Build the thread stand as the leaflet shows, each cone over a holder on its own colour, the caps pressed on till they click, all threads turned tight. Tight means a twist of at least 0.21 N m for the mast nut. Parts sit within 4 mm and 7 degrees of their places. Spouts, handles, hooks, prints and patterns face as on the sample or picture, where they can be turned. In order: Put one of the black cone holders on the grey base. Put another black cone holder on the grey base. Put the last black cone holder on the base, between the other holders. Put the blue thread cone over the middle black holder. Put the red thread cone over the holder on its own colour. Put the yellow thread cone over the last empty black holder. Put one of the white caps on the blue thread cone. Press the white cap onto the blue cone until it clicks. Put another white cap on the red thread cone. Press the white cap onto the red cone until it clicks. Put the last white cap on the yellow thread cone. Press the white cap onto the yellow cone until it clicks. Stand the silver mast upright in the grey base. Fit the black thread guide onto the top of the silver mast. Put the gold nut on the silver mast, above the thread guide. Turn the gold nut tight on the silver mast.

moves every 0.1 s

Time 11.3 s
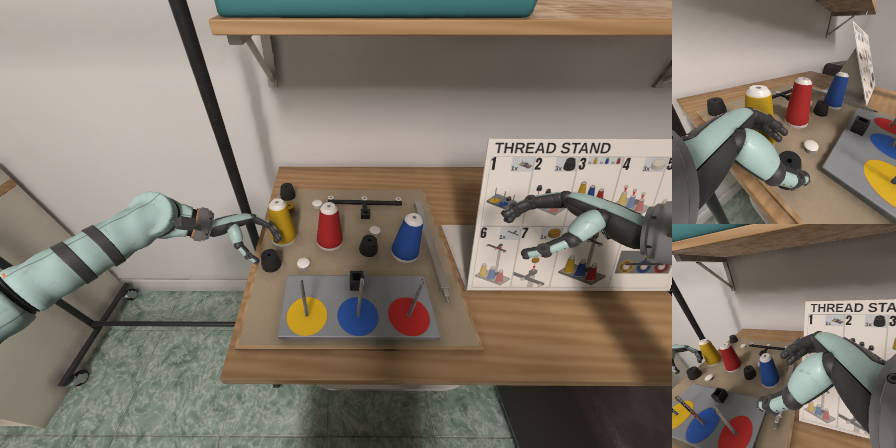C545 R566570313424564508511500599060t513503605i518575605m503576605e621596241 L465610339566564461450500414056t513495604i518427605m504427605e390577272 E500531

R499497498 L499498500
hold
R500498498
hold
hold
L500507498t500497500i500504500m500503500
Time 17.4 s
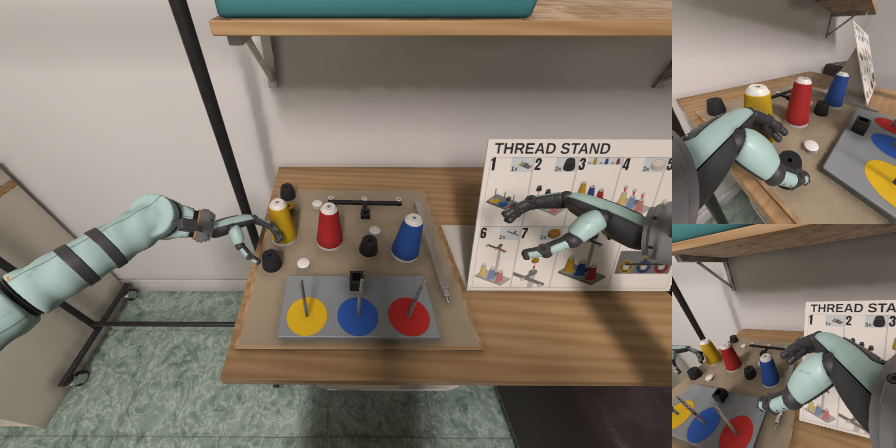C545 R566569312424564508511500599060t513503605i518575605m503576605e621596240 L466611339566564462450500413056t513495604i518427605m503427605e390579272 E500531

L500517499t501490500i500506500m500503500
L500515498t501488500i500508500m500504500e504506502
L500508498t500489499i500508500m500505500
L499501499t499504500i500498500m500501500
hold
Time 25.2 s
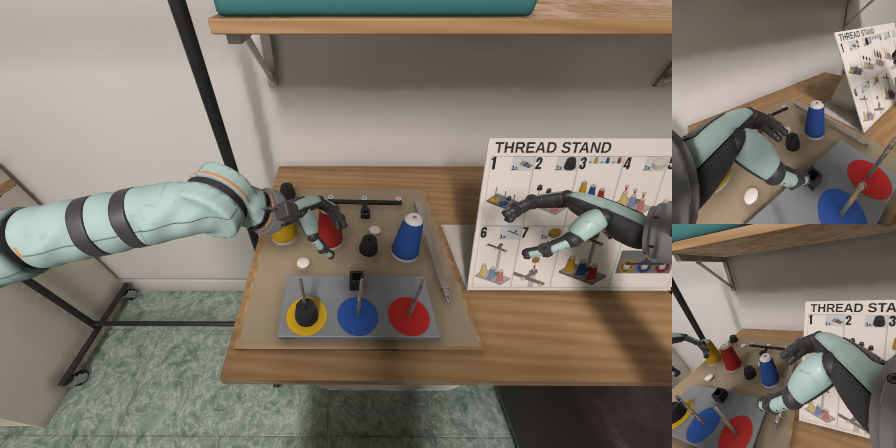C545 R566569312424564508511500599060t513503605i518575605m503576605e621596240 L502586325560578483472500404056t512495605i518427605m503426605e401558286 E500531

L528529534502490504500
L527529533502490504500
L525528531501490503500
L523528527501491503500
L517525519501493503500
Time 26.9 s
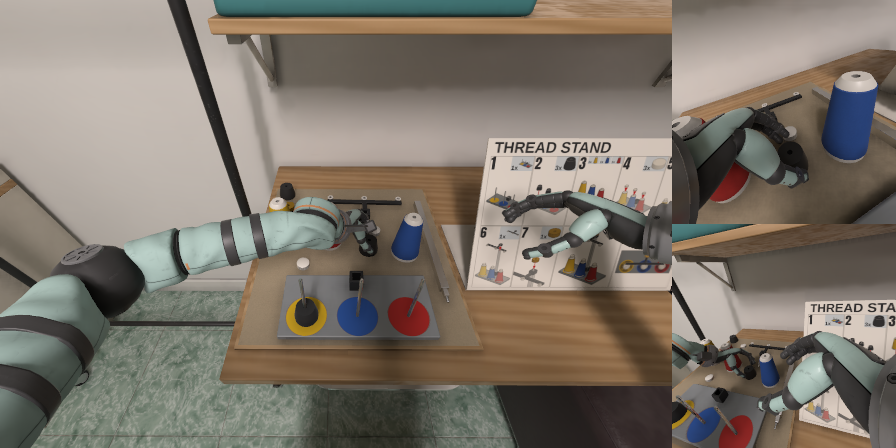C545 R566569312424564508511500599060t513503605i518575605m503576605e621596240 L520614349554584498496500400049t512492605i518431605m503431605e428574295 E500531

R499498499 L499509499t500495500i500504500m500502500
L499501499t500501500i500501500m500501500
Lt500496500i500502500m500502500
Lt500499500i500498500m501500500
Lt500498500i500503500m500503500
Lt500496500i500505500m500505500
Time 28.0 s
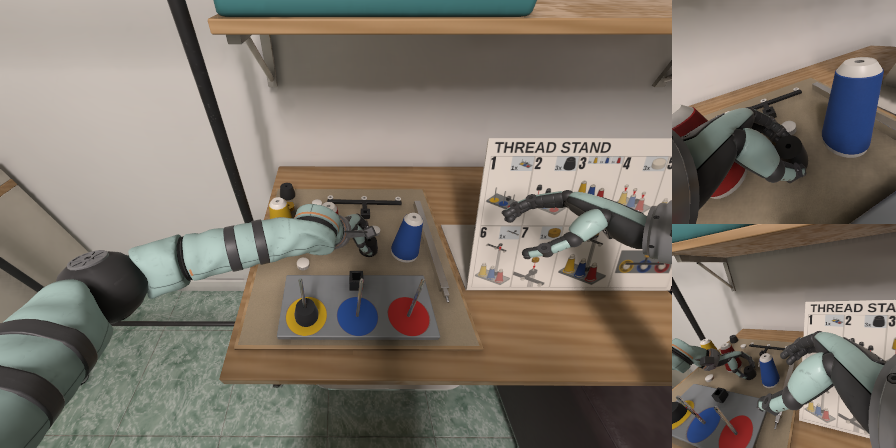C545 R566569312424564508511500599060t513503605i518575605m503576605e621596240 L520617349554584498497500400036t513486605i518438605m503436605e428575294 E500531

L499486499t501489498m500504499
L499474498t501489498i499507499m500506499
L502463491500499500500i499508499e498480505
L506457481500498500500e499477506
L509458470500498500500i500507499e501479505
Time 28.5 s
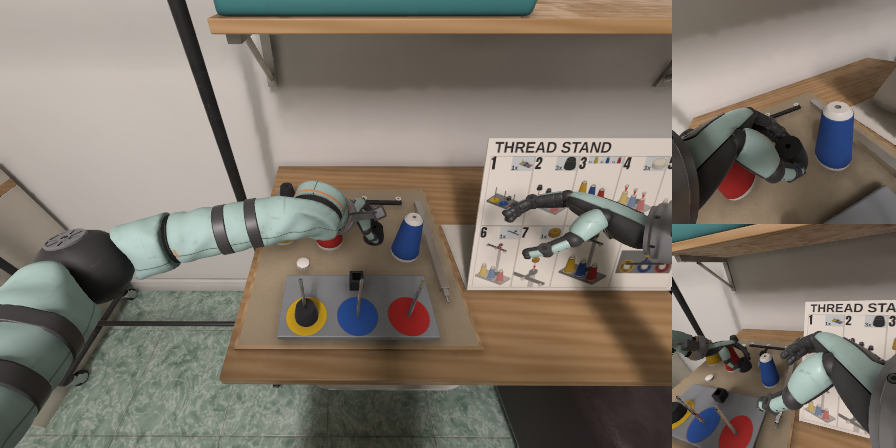C545 R566569312424564508511500599060t513503605i518575605m503576605e621595240 L522601344554584500499501400035t513485604i518439605m503437606e427567296 E500531

L512463462500498500500e504482504
L514466458500497500500e508482504
L514468456499497500500e512481505
L515470455499498500500e515480505
L515472456499498500500e519478505
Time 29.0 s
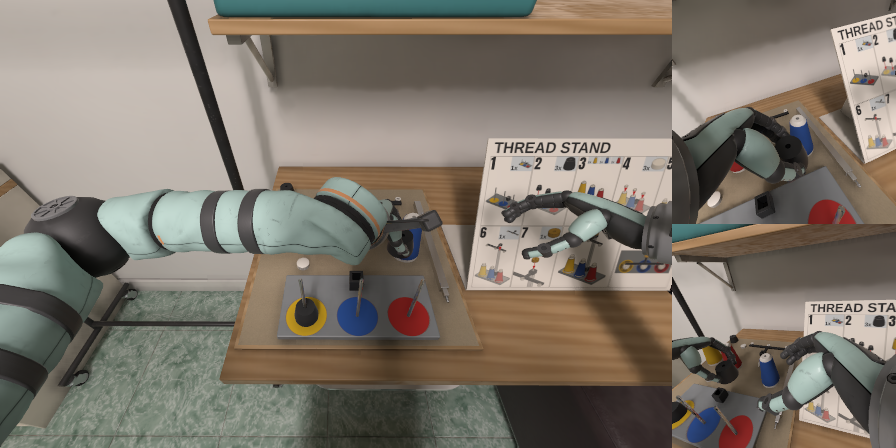C545 R566569312424564508511500599060t513503605i518575605m503576605e621596240 L529585323554584502503500400035t513485604i518439605m503437606e432557299 E500531

L514475457500498500500
L513482460500498500500
L509496472
L504508484
L501508493
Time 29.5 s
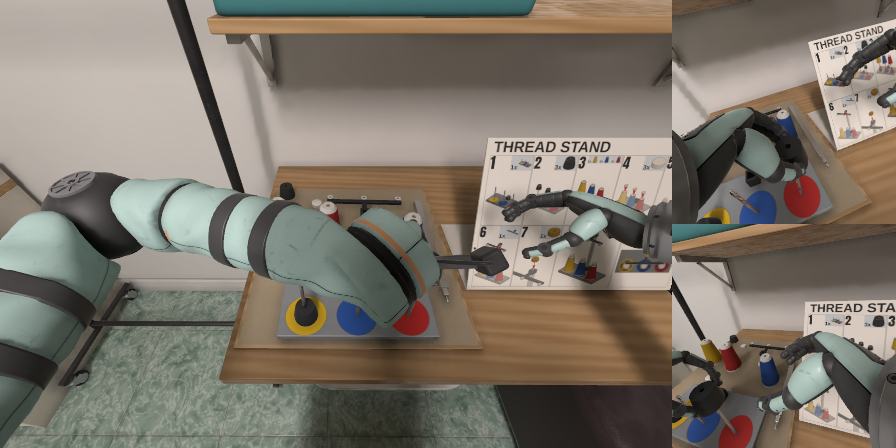C545 R566569312424564508511500599060t513503605i518575605m503576605e621595241 L535581306554584504506500400035t513485604i518439605m503437606e440550300 E500531

hold
hold
hold
hold
L499498499500499500500t500489498
hold
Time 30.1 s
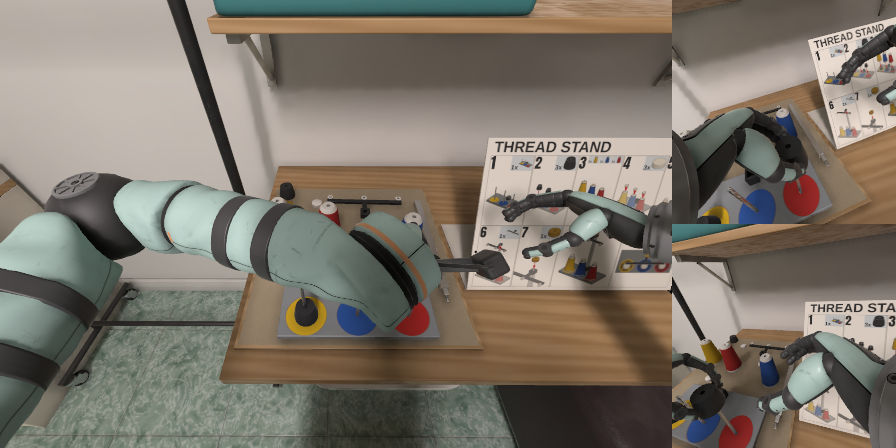C545 R566569312424564508511500599060t513503605i518575605m503576605e621595241 L535581306554584504507500400035t513485604i518439605m503437606e441550300 E500531

hold
L499503499501500501500
L499506499502500502500
L499507499
L499508499
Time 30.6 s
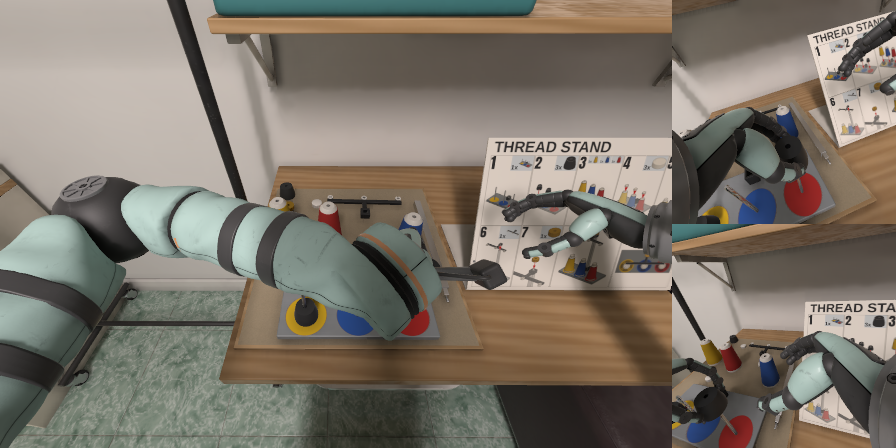C545 R566569312424564508511500599060t513503605i518575605m503576605e621595241 L535584306553585505507502400035t513485604i518439605m503437606e442551300 E500531

L499512499
L499518499
L499526499
L499531499
L499533499
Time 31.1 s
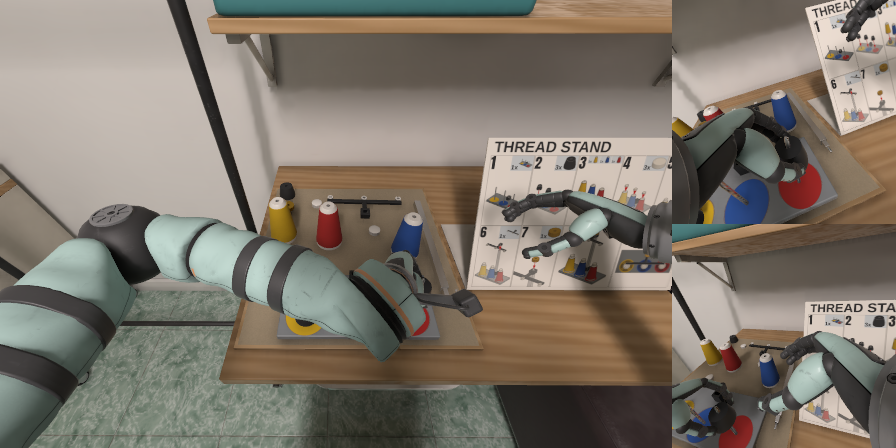C545 R566569312424564508511500599060t513503605i518575605m503576605e621595241 L535596307553585505507502400035t513485604i518439605m503437606e442560299 E500531

L499533499
L499530499e498527494
L499526499e497530492
L499519498e498523493
L499511498
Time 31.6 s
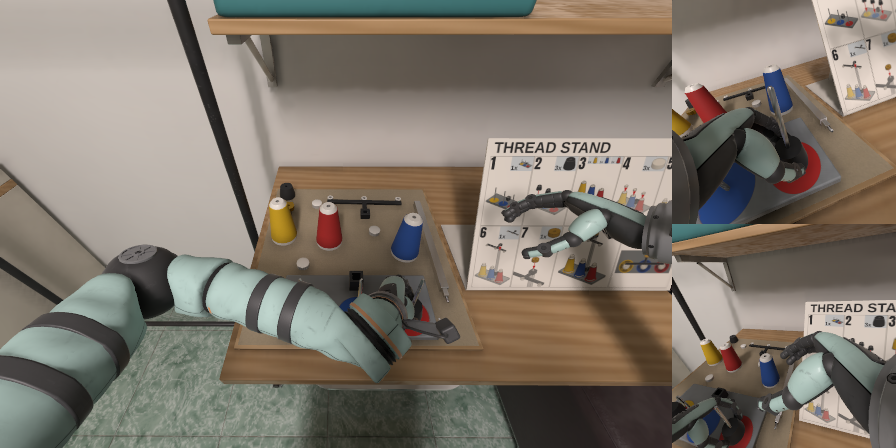C545 R566569312424564508511500599060t513503605i518575605m503576605e621596241 L535613307553585505507502400035t513485604i518439605m503437606e441575296 E500531

L499505499
hold
hold
hold
Lt500494499i500503499m500503499e499504499
Lt499500500i500501500m500501500e499508497
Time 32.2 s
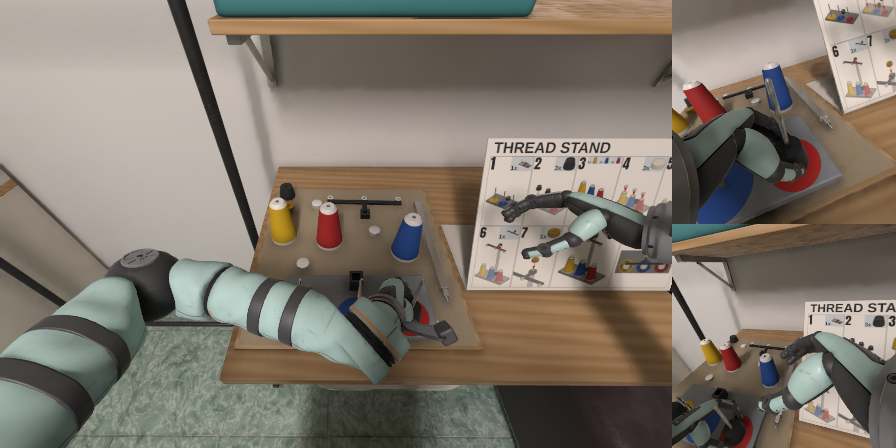C545 R566569312424564508511500599060t513503605i518575605m503576605e621596241 L535614307553585505507502400035t512486604i518439605m503437606e441577295 E500531

Lt500501500i500499500m500499500e499510496
L499496499t500501500i500498500m500498500
L499487499t500502500i500497500m500497500
L499475499500499500500t500503500i500497500m500497500
L499462499500497500500t500508500i500491500m500492500
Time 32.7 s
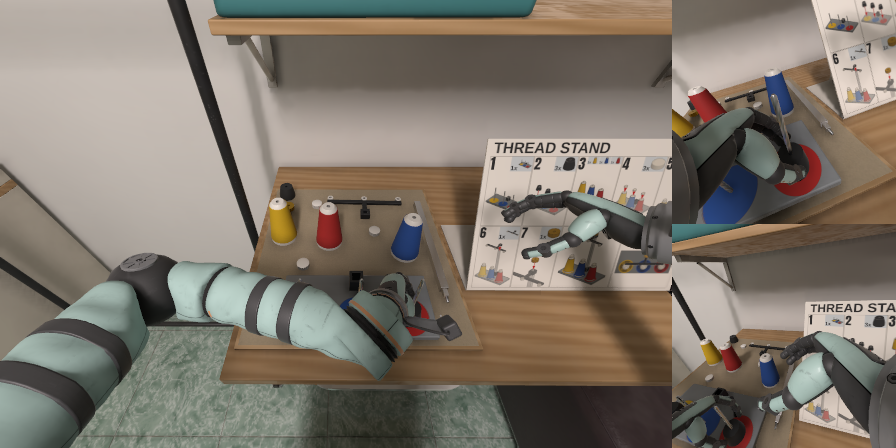C545 R566569312424564508511500599060t513503605i518575605m503576605e621596241 L535609307553585505508502400041t512489604i518436605m503434606e441577295 E500531

L500452499500495500500i500491500m500492500
L499448500500494500500
L496447502500494500500
L489452511500494499500
L482461522500494500500
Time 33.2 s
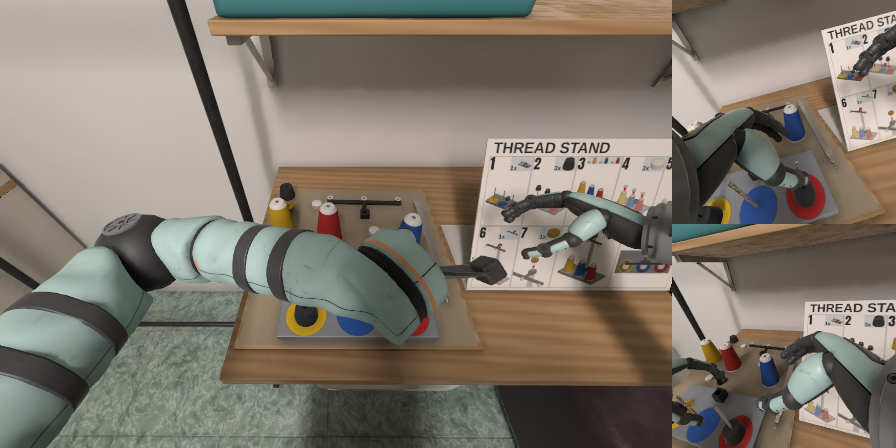C545 R566569312424564508511500599060t513503605i518575605m503576605e621596241 L534585308552585510517501401056t512495604i518427605m503426606e444562299 E500531

L475477532500494500500
L470491538501494500500
L468501540501493500500
L468506541500493499500
L469508540500494499500
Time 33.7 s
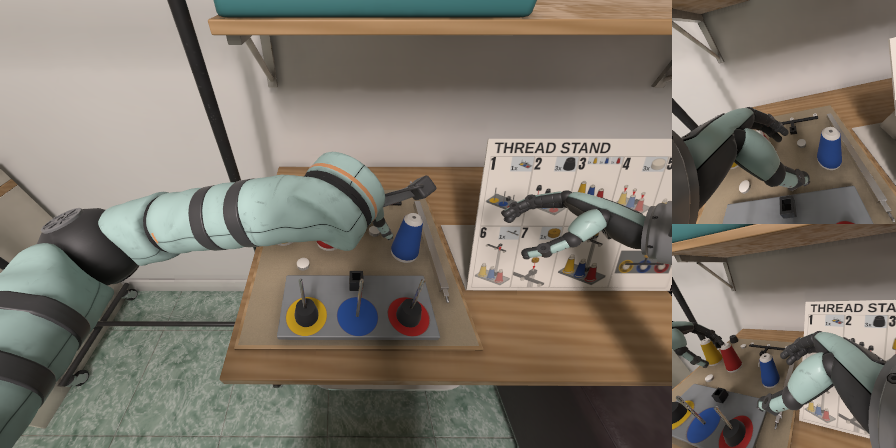C545 R566569312424564508511500599060t513503605i518575605m503576605e621596241 L518578330551584516530501404056t512495604i518427605m503426606e431561298 E500531

L468508540501494500500
L468508540501494500500
L469508539500493500500
L469508539500493500500
L468508540501494500500
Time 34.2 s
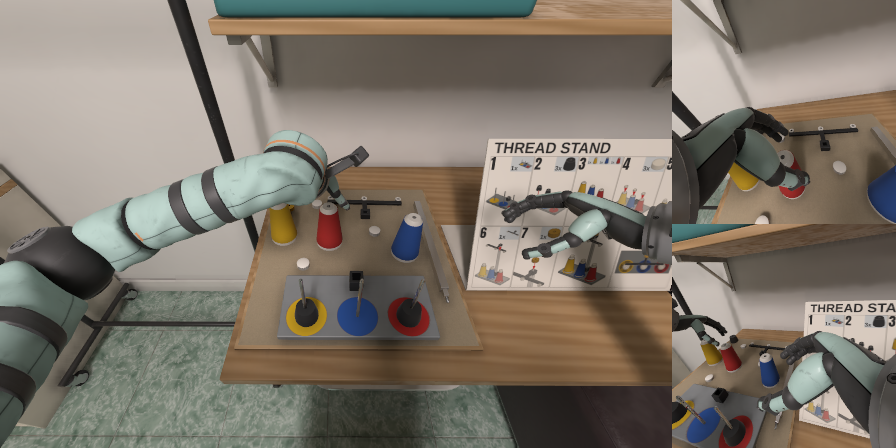C545 R566569312424564508511500599060t513503605i518575605m503576605e621596240 L503583351549585521539500408056t512495604i518427605m503426606e422565295 E500531

L469508540501494499500
L469509540501494499500
L468508540501493500500
L469508539501493500500e504497502
L470508539500494500500
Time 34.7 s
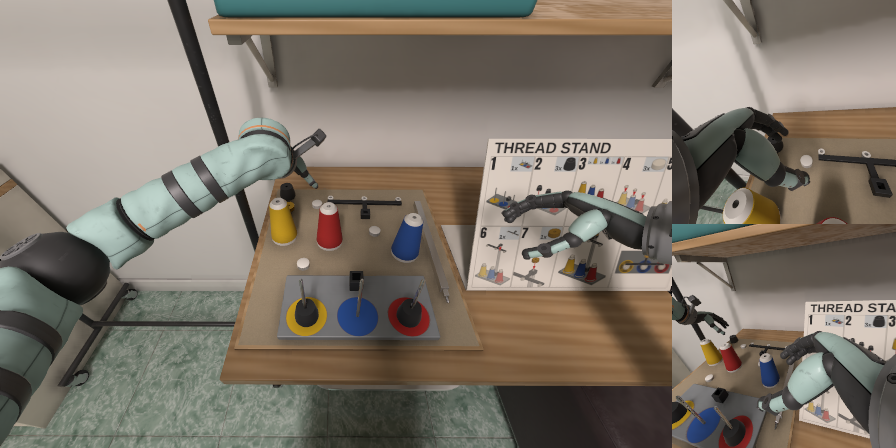C545 R566569312424564508511500599060t513503605i518575605m503576605e621596240 L484589376546584528551500414056t512495604i518427605m503426606e420566295 E500531

L469509540501494500500
L470513538501493499500
L473518536501493499500
L479526528501494500500
L485532519501494500500
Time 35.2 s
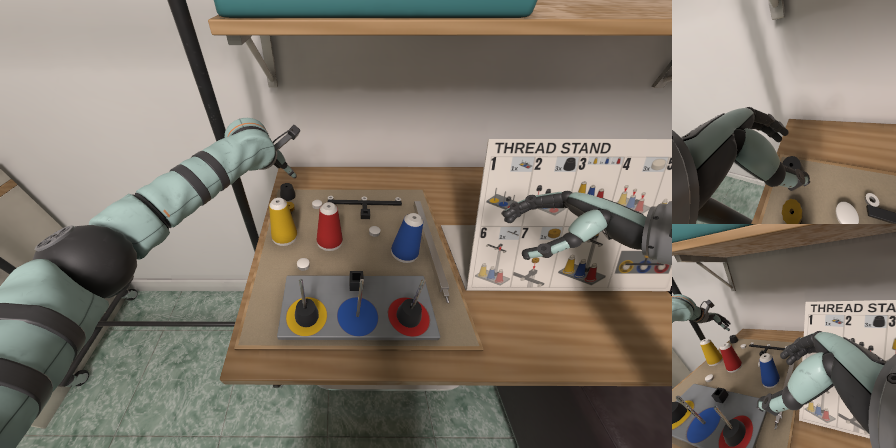C545 R566569312424564508511500599060t513503605i518575605m503576605e621596240 L469599397543584532560500420056t512495604i518427605m503426606e429566297 E500531

L492529509501495500500
L498521501501497500500
L500511498
hold
hold
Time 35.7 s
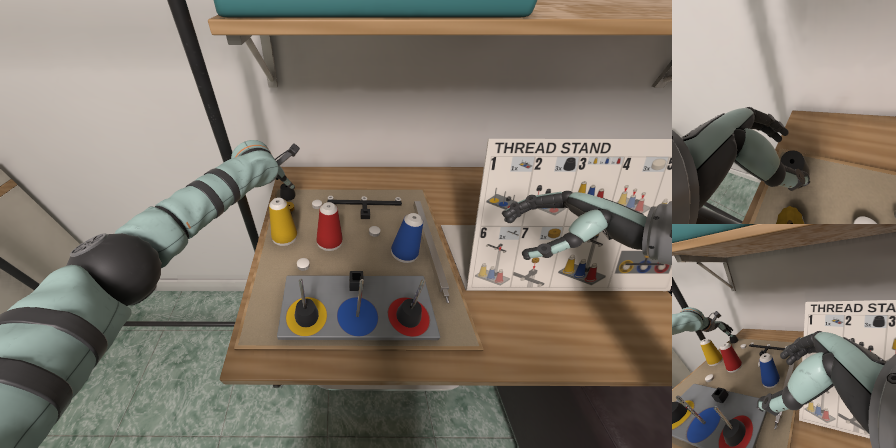C545 R566569312424564508511500599060t513503605i518575605m503576605e621596240 L467610400542584535564500423056t512495604i518427605m503426606e434570297 E500531

hold
L500498498
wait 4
L499498497
hold
hold
hold
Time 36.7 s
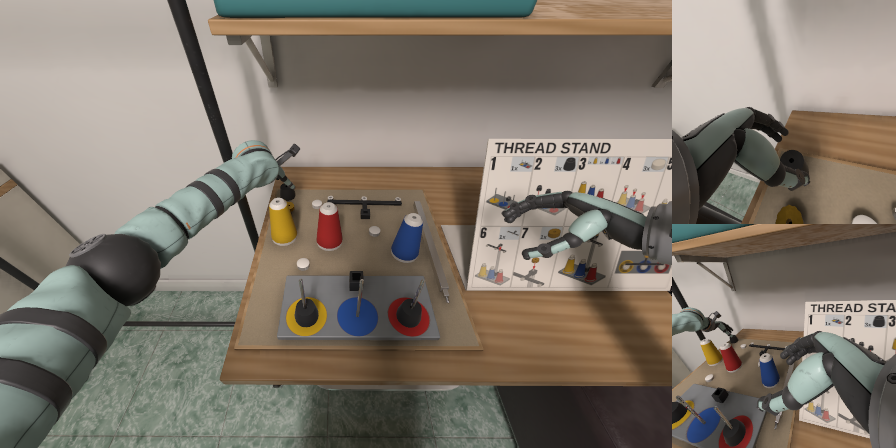C545 R566569312424564508511500599060t513503605i518575605m503576605e621596240 L467610399542584535564500423056t512495604i518427605m503426606e434570297 E500531

L499506497t500494500i500505500m500505499
L499515497
L499517497t500498500i500501500m500501500
L499515496t501494500i499503500m500501500
L499508497t500499500i500501500m500502500
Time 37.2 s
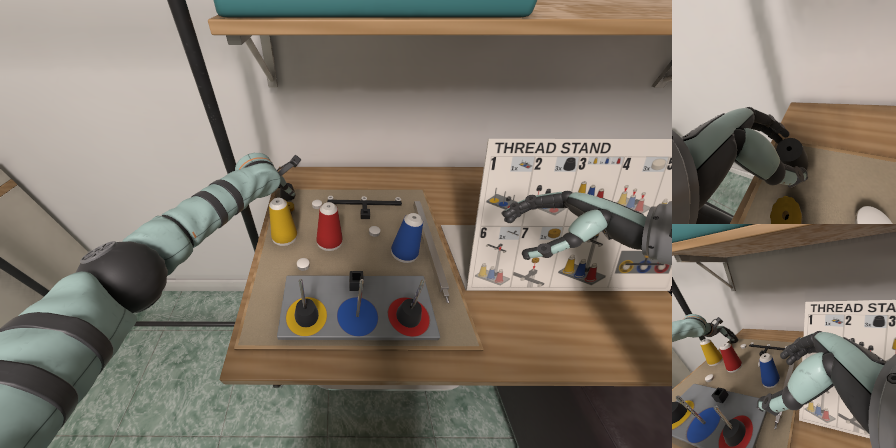C545 R566569312424564508511500599060t513503605i518575605m503576605e621596240 L467617399542584535564500423048t512490604i518431605m503430605e435573296 E500531

Lt500496500i500503500m500502500
Lt500501500i500499500
Li500499500
Lt500498500i500503500m500503500
L499498498500499500500t500495500i500505500m500505500
Li500505500m500505500
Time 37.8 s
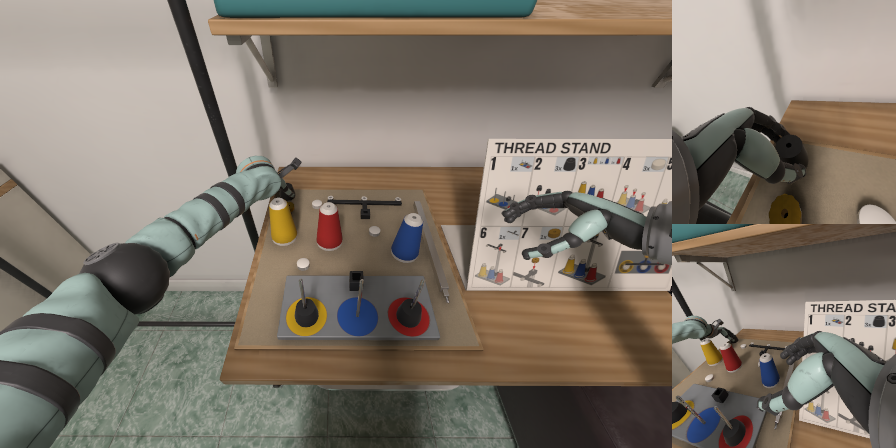C545 R566569312424564508511500599060t513503605i518575605m503576605e621596240 L467618399541584535564500424038t513486604i518435605m503435605e435573296 E500531

Lt500496500i500504500m500505500
Li500502500m500501500
Lt500493499i500504499m500501499
L499496498500501500500t501489498i500505499m500502499
L499486498
L499473497500502500500t501489498i500507499m501505499e492488503
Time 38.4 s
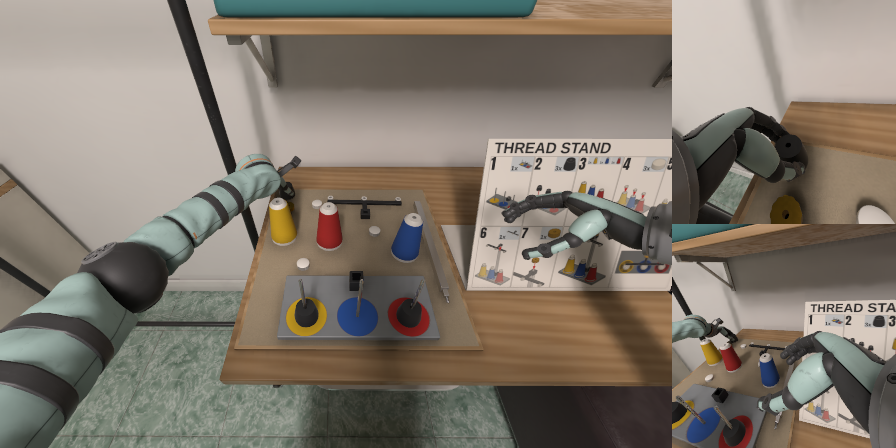C545 R566569312424564508511500599060t513503605i518575605m503576605e621596240 L467615399542584535564500423035t513484604i518437605m503435605e435573296 E500531

L500461495500504500500
L502454491500505499500i499507499
L508456479500506499500m500505499
L515465466500507500500
L519475457500507500500e473498493
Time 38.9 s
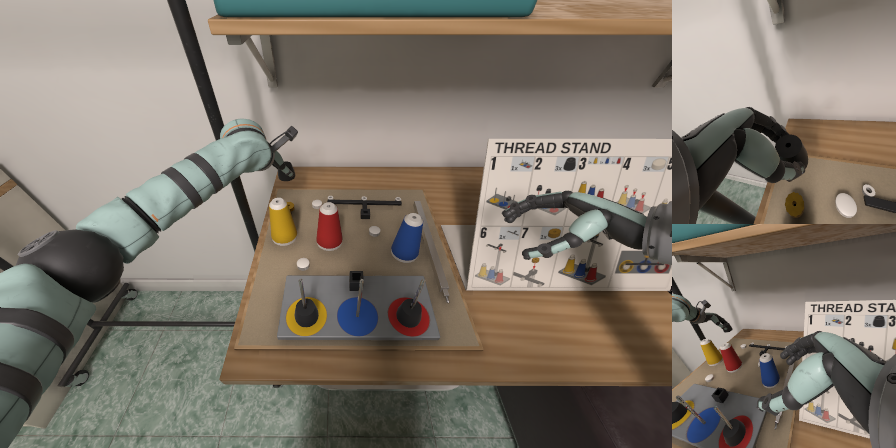C545 R566569312424564508511500599060t513503605i518575605m503576605e621596240 L471594390545584531556501417035t513484604i518438605m503436605e422567295 E500531

L521482454499507500500
L522487453499507500500
L522488452499507499500
L522488451499507499500
L523488452499507500500
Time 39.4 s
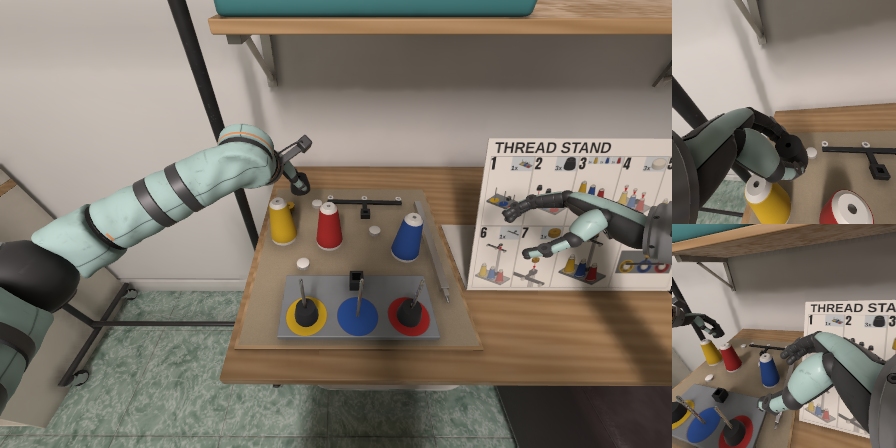C545 R566569312424564508511500599060t513503605i518575605m503576605e621596240 L482587367548584526547501412035t513484604i518438605m503436605e412567291 E500531

L523489452499507500500e495495499
L523489451499507500500
L522488452499507500500
L523488452499507500500
L523488452499507499500
